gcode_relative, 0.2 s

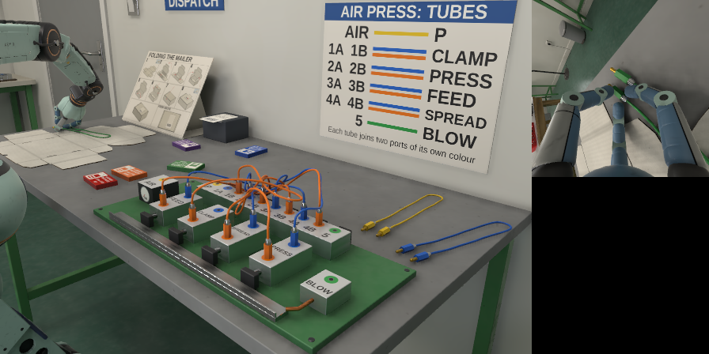R 562 528 4, -5 73 -69, 5 -68 -73, 21, tips 0 -20 146, 16 7 145, -17 6 146. Base. Camera -435 -1025 406, 79 51 -34, 54 -84 0

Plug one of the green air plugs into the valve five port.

G91 G1 X0.0 Y0.0 Z0.0 A0.0 B0.0 C0.0 S25.4
M100 (index) 0.5 1.4 0.6
M100 (middle) -0.8 2.1 0.9
